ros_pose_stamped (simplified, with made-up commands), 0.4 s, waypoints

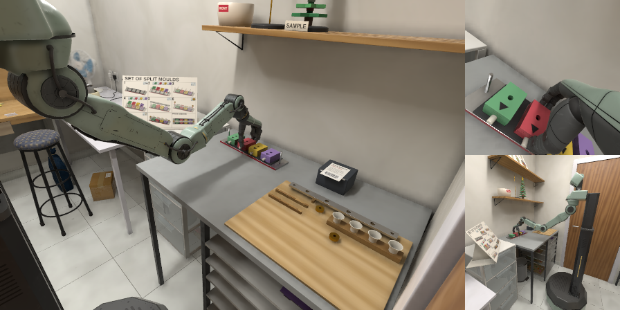R 851 76 50, 2 0 -100, 100 -4 2, 71, tips 20 11 149, 30 101 150, 8 101 150, -13 52 67. Base. Camera -36 -655 594, 64 60 -48, 70 -71 3
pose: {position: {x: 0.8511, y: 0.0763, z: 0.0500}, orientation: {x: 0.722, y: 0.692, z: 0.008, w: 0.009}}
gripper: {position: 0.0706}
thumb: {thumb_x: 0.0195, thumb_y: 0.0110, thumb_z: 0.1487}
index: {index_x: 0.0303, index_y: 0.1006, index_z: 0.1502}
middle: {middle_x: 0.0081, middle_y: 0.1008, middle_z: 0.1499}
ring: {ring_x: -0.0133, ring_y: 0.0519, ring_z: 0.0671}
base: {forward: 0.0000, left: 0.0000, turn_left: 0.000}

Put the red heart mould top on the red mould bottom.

pose: {position: {x: 0.8514, y: 0.0762, z: 0.0499}, orientation: {x: 0.722, y: 0.692, z: 0.008, w: 0.009}}
gripper: {position: 0.0727}
thumb: {thumb_x: 0.0195, thumb_y: 0.0100, thumb_z: 0.1487}
index: {index_x: 0.0305, index_y: 0.1020, index_z: 0.1501}
middle: {middle_x: 0.0082, middle_y: 0.1022, middle_z: 0.1500}
ring: {ring_x: -0.0133, ring_y: 0.0519, ring_z: 0.0670}
